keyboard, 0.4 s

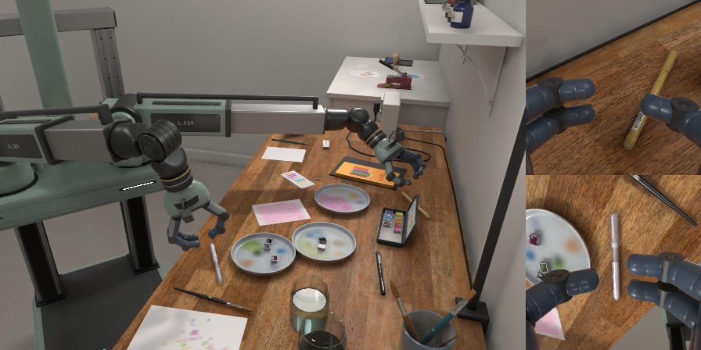R -126 543 726, 26 96 5, -93 26 -25, 21, tips 0 -20 130, 12 18 130, -12 18 131. L 429 584 1059, 62 53 -58, -74 13 -66, 34, tips 0 29 130, 12 -22 131, -12 -22 131. Camera 639, 0 47 88, 100 1 0

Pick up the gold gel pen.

L> a11 s25 i8 e2 j5 x10 thumb 0 -6 0 index 0 1 -1 middle 0 1 -1
